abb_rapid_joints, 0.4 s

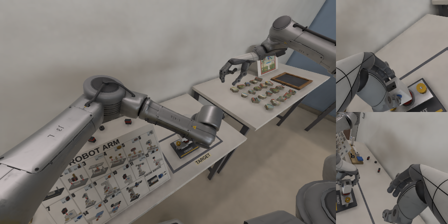R joints 67 84 -49 80 136 -78 -43, 621 -433 351, -9 26 -96, 50 85 18, 38, tips 14 23 134, 25 78 135, 7 77 136, -11 43 72. L joints 96 3 -93 99 61 -97 139, 518 -201 138, 2 1 -100, -94 -35 -3, 31, tips 15 -27 134, 26 -74 135, 7 -75 135, -11 -47 60. Torso joints 668. Base. Camera 138 -21 635, 74 -15 -66, -20 -98 0
T_ROB_R: MoveAbsJ [67.3,84.2,-49.2,80.2,136.3,-78.3,-42.6], vmax, fine, tool0;
T_ROB_R: g_MoveTo 37.9;
T_ROB_R: Set_thumb [14.1,23.4,133.8];
T_ROB_R: Set_index [25.5,77.7,135.3];
T_ROB_R: Set_middle [7.0,77.4,135.5];
T_ROB_R: Set_ring [-10.6,43.0,71.6];
T_ROB_L: MoveAbsJ [95.9,3.0,-93.4,99.3,61.4,-97.3,138.8], vmax, fine, tool0;
T_ROB_L: g_MoveTo 31.3;
T_ROB_L: Set_thumb [14.7,-27.1,133.9];
T_ROB_L: Set_index [26.1,-74.1,135.1];
T_ROB_L: Set_middle [7.1,-75.0,135.0];
T_ROB_L: Set_ring [-10.7,-47.0,60.2];
Set_torso [668.2];
Set_base [0.0,0.0,0.0];

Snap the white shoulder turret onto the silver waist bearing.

T_ROB_R: g_MoveTo 37.8;
T_ROB_R: Set_thumb [14.2,23.2,133.8];
T_ROB_R: Set_middle [7.0,78.2,135.5];
T_ROB_R: Set_ring [-10.6,43.0,70.8];
T_ROB_L: MoveAbsJ [94.6,2.0,-94.7,98.0,60.4,-96.8,139.3], vmax, fine, tool0;
T_ROB_L: g_MoveTo 16.7;
T_ROB_L: Set_thumb [17.7,-61.1,121.9];
T_ROB_L: Set_index [23.1,-57.1,130.3];
T_ROB_L: Set_middle [6.0,-57.2,128.2];
T_ROB_L: Set_ring [-10.7,-46.3,60.5];
Set_base [0.0,0.1,0.0];
